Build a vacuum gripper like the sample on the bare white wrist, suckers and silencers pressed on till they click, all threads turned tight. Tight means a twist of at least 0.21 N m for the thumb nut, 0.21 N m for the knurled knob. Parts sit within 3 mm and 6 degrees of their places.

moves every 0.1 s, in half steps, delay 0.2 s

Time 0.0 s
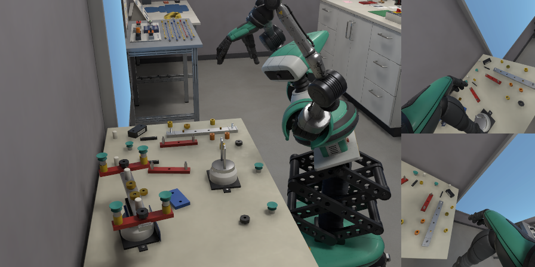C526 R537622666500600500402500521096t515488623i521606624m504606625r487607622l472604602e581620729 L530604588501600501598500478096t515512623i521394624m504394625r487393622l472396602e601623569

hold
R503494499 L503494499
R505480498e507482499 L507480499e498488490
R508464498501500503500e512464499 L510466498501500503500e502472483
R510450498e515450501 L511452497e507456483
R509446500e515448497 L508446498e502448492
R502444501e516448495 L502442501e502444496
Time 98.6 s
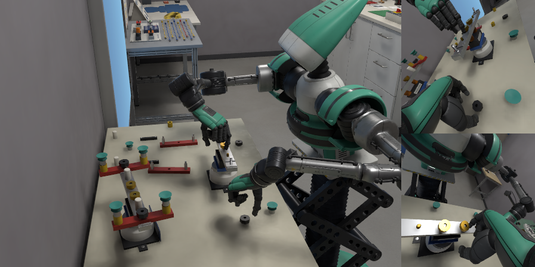C526 R510661550501600500591499459028t515520624i513582626m506544574r490541566l479539559e510638631 L530686498501600501571500430031t515485625i515422626m506457574r490460566l479461560e626634459

R566500528i501494499
R551498479i501500500
R509500446i500503501
R467500448
R444502472i498501500
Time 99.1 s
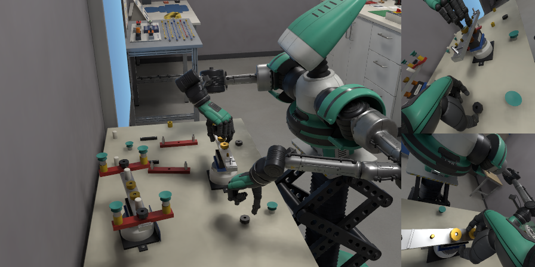C526 R515661556500600500591500459022t515520624i516570625m506544574r490541566l479539559e510640639 L530686499501600501571500430031t515485625i515422626m506457574r490460566l479461560e626634459

R445502520i498491499
R468502560i500487499e501500548
R520500559i502486499e502504560
R566500532i502492499
R553496481i501500500
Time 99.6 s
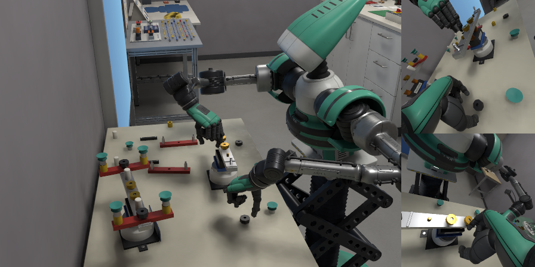C526 R506661556501600500591499458024t515520624i514573625m506544574r490541566l479539559e510638635 L529687498501600501571500430031t515485625i515422626m506457574r490460566l479461560e626634459

R510498445i500503501
R467502446
R442502472i498501500
R444502522i498491499
R470502560i500488499e501500548
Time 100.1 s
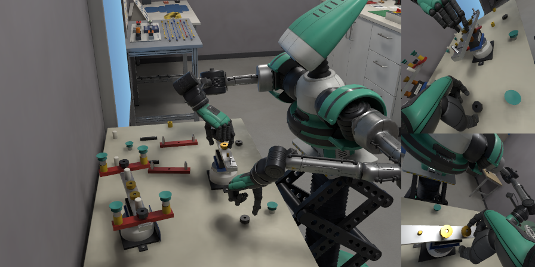C526 R513661550501600500592499460028t515520624i515583626m506544574r490541566l479539559e510639633 L531686499501600501571500430031t515485625i515422626m506457574r490460566l479461560e626634459

R522500560i502487499e502506560
R566500530e503510542
R551498479i501500500e500504494
R510498443i500503500e497492452
R476502436
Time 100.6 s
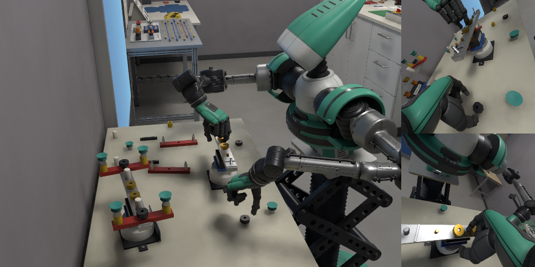C526 R514661559500600499591500459022t515520624i515570625m506544574r490541566l479539559e510640641 L530686499501600501571500430031t515485625i515422626m506457574r490460566l479461560e626634459

R461502447i498501500
R488502467i498494500
R527500488i500497500
R539498513
R528496528
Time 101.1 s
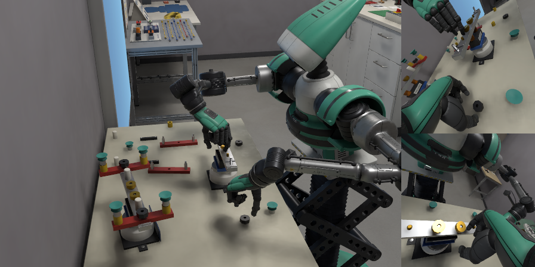C526 R513662546501600500591499459024t515520624i515574625m506544574r490541566l479539559e510638629 L530687498501600501571500430031t515485625i515422626m506457574r490460566l479461560e626634459

R513498523
R503500508
hold
hold
R502498500t500502500i500498500
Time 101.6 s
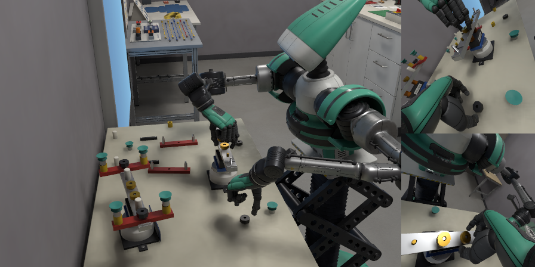C526 R518661550500600500591500459024t515520624i515573625m506544574r490541566l479539559e510639634 L530686499501600501571500430031t515485625i515422626m506457574r490460566l479461560e626634459

R502496502t500504500i500496500
Rt500504500i500496500
R500500500t500504500i500495500
Rt500504500i500496500
Rt500504500i500495500
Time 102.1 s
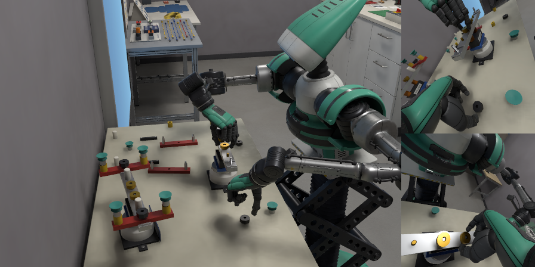C526 R518661550500600500591500459019t515523624i515570625m506544574r490541566l479539559e510639634 L530686499501600501571500430031t515485625i515422626m506457574r490460566l479461560e626634459

Rt500504500i500495500
R500500500500502500500t500504500i500495500
R500500500500510500500t500500499i500498500
R500500502500520500500t501513496i502486495m500500499r500500498l500501499
R500500502500526500500t502526490i504474489m500500497r500500497l501500498e500496528
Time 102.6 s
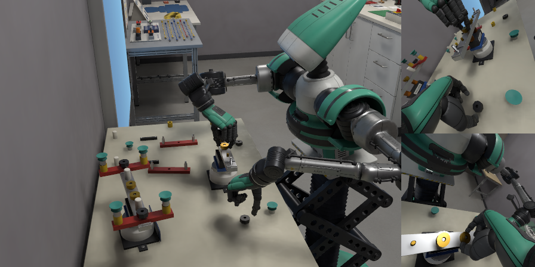C526 R518661550500600500591500458013t515527625i515566626m506544574r490541566l479539559e510639634 L530686499501600501571500430031t515485625i515422626m506457574r490460566l479461560e626634459

R500500502498528500500t504535485i506466483l501500497
R498498500498526500500t505534486m500500497r500500497l501500497
R498498500500526500500m500500497r500500497
R498498500500528500500t507533486m500500497r500500497l500500498
R500498500500528500500t508533486i505467484m500500497r500500497l500500498
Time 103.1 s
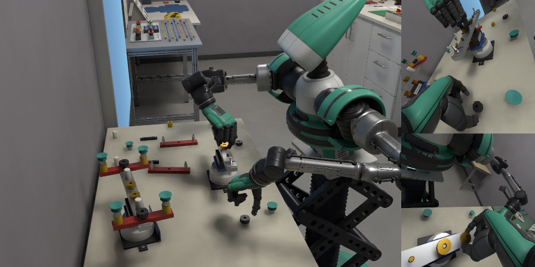C526 R518661550501600499579499439009t512529623i516563625m506544570r490541562l479539556e510639640 L530686499501600501571500430031t515485625i515422626m506457574r490460566l479461560e626634459

R498498500500526500500
R498498500500526500500t511533485m500500497r500501497l500501498
R498498500500528500500
R498498500500528502500t512534485m500500497r500501498l500501498
R498498500500520502500
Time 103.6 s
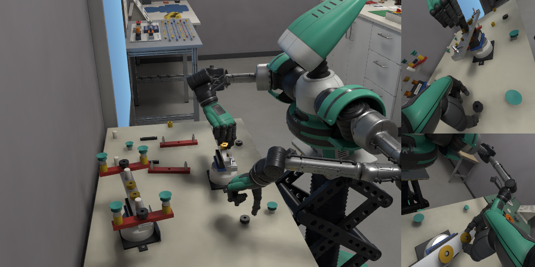C526 R519661550501600500563499422009t510530623i517563625m506544566r490541558l479540553e510639645 L530686499501600501571500430031t515485625i515422626m506457574r490460566l479461560e626634459

R498498500498514500500t513534485m500501498r499501498l500501499
R496498500498510500500
R496498500500510500500e501490508
R498498500500510500500t514534485i505468485r500501499l500501500
R498498500500510500500
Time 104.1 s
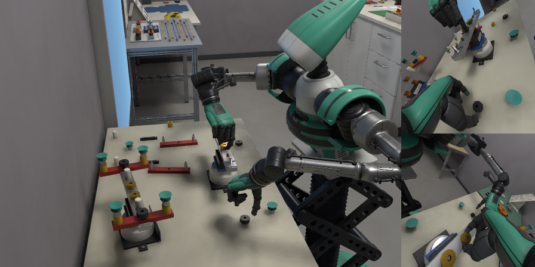C526 R519661550500600499551499414010t510530623i517563625m506545563r490542556l478541551e511639649 L530686499501600501571500430031t515485625i515422626m506457574r490460566l479461560e626634459

R498498500500510500500
R498498500500510502500t515534485
R498498500500512502500
R498498500500512500500
R498498502500510500500
